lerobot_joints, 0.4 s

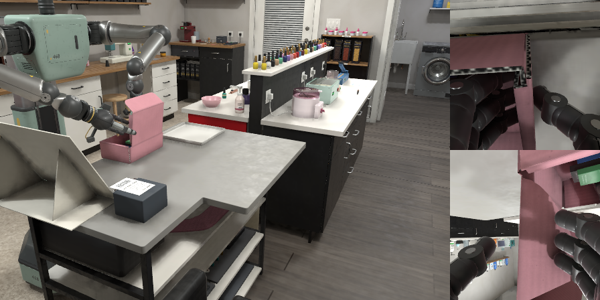R joints 88 63 -114 105 -12 19 -21, 579 -156 146, 33 79 -52, -92 39 0, 56, tips 0 -37 145, 23 36 147, 0 36 146, -23 36 146. L joints 91 20 -114 107 -65 -14 77, 479 65 31, 15 -2 -99, 14 99 0, 4, tips 0 14 144, 23 -11 147, 0 -7 145, -23 -4 144. Torso joints 742. Base. Camera 1508 -1204 588, -41 84 -36, 90 44 1
{"right_j1.pos": 88.0, "right_j2.pos": 63.2, "right_j3.pos": -114.5, "right_j4.pos": 104.5, "right_j5.pos": -11.5, "right_j6.pos": 18.8, "right_j7.pos": -21.3, "right_grip.pos": 44, "right_thumb_x.pos": 0.0, "right_thumb_y.pos": -37.5, "right_thumb_z.pos": 145.1, "right_index_x.pos": 23.0, "right_index_y.pos": 35.8, "right_index_z.pos": 146.6, "right_middle_x.pos": 0.0, "right_middle_y.pos": 35.7, "right_middle_z.pos": 146.4, "right_ring_x.pos": -23.0, "right_ring_y.pos": 35.5, "right_ring_z.pos": 146.2, "left_j1.pos": 91.4, "left_j2.pos": 20.2, "left_j3.pos": -114.2, "left_j4.pos": 106.6, "left_j5.pos": -64.8, "left_j6.pos": -13.8, "left_j7.pos": 76.7, "left_grip.pos": 3, "left_thumb_x.pos": 0.0, "left_thumb_y.pos": 13.9, "left_thumb_z.pos": 144.0, "left_index_x.pos": 23.0, "left_index_y.pos": -10.6, "left_index_z.pos": 146.8, "left_middle_x.pos": 0.0, "left_middle_y.pos": -7.4, "left_middle_z.pos": 145.2, "left_ring_x.pos": -23.0, "left_ring_y.pos": -4.2, "left_ring_z.pos": 144.2, "t1.pos": 741.9, "forward.pos": 0.0, "left.pos": 0.0, "turn_left.pos": 0.0}

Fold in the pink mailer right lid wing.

{"right_j1.pos": 87.7, "right_j2.pos": 58.3, "right_j3.pos": -113.6, "right_j4.pos": 98.3, "right_j5.pos": -13.5, "right_j6.pos": 26.7, "right_j7.pos": -24.3, "right_grip.pos": 44, "right_thumb_x.pos": 0.0, "right_thumb_y.pos": -38.2, "right_thumb_z.pos": 144.8, "right_index_x.pos": 23.0, "right_index_y.pos": 35.3, "right_index_z.pos": 146.3, "right_middle_x.pos": 0.0, "right_middle_y.pos": 35.6, "right_middle_z.pos": 146.0, "right_ring_x.pos": -23.0, "right_ring_y.pos": 38.8, "right_ring_z.pos": 146.3, "left_j1.pos": 90.5, "left_j2.pos": 19.8, "left_j3.pos": -115.3, "left_j4.pos": 105.6, "left_j5.pos": -63.5, "left_j6.pos": -14.3, "left_j7.pos": 75.7, "left_grip.pos": 0, "left_thumb_x.pos": 0.0, "left_thumb_y.pos": -8.6, "left_thumb_z.pos": 133.6, "left_index_x.pos": 23.0, "left_index_y.pos": 2.9, "left_index_z.pos": 141.8, "left_middle_x.pos": 0.0, "left_middle_y.pos": 2.2, "left_middle_z.pos": 141.4, "left_ring_x.pos": -23.0, "left_ring_y.pos": 2.3, "left_ring_z.pos": 141.5, "t1.pos": 744.0, "forward.pos": 0.1, "left.pos": 0.2, "turn_left.pos": 0.0}
